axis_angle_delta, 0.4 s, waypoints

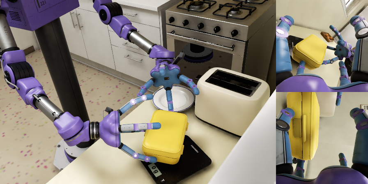R 836 -323 146, 77 62 -15, 52 -47 71, 195, tips 0 -109 180, 109 0 179, 0 110 179, -110 1 179. L 825 -175 182, 49 -87 -3, -8 -8 99, 195, tips 0 110 179, 110 0 179, 2 -109 179, -110 0 179. Camera 1239 -896 832, -49 64 -60, 84 54 -11

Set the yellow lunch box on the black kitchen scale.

right position: 1.4 0.2 -1.7; rotation: 0.71 0.14 0.69 2.2; thumb: 0.0 0.0 0.0; index: 0.0 0.0 0.1; middle: 0.0 0.1 0.0; ring: 2.3 -0.8 0.6
left position: 1.3 -1.6 -1.4; rotation: 0.14 0.31 0.94 5.6; gripper: 18.4; thumb: 0.0 0.0 0.0; index: 0.0 0.0 0.0; middle: -0.7 1.4 0.4; ring: 0.0 0.0 0.0
